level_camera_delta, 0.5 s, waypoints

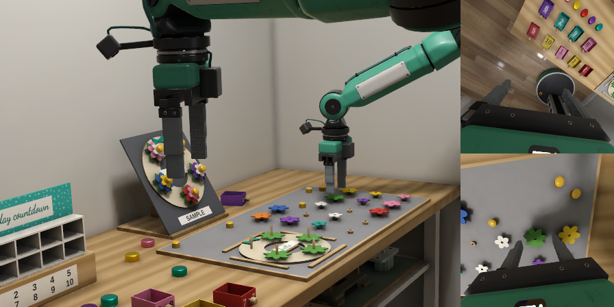R 253 434 1834, 0 100 0, 51 0 86, 63. L -60 173 912, 0 100 0, 19 0 98, 110. Base. Camera 483, -1 18 98, 100 4 0

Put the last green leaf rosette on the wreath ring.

R499500498500500500500 L500500500500500500500 B500500500
